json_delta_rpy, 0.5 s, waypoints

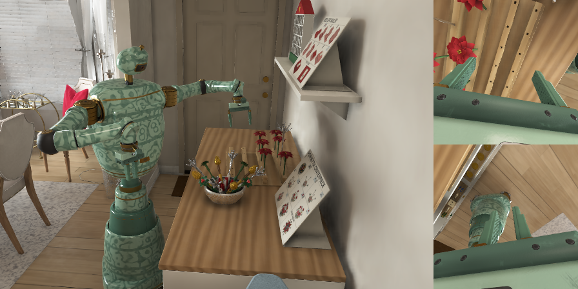R 393 -241 1046, 0 1 -100, 7 -100 -1, 25. L 351 526 1104, 23 -6 -97, -67 -73 -11, 99. Base. Camera 1546 -982 1691, -63 69 -35, 73 68 2

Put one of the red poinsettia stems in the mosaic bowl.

{"right": {"position": {"x": 0.1, "y": -0.1, "z": -0.1}, "rotation": {"roll": -0.1, "pitch": 0.0, "yaw": 0.1}}, "left": {"position": {"x": -33.0, "y": 179.9, "z": -48.6}, "rotation": {"roll": -4.3, "pitch": 0.0, "yaw": 30.9}}, "base": {"forward": 0.0, "left": -0.1, "turn_left": 0.0}}
